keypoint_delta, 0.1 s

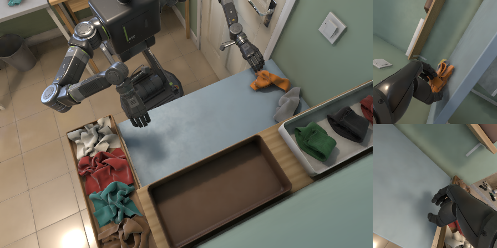R -204 886 416, 2 100 -3, 49 -4 -87, 30, tips 15 24 124, 21 69 125, 4 69 125, -12 70 122, -28 72 110. L 330 1002 743, 54 64 -54, -1 65 76, 44, tips 15 -17 124, 21 -76 125, 4 -76 125, -12 -76 121, -28 -78 109. Base. Camera 1043, -3 92 40, 100 3 0

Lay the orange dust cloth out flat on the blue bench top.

R500500500499500500499500500t500500500i500500500m500500500r500500500l500500500 L505500495499504503499498496t500500500i500500500m500500500r500500500l500500500 B500500500
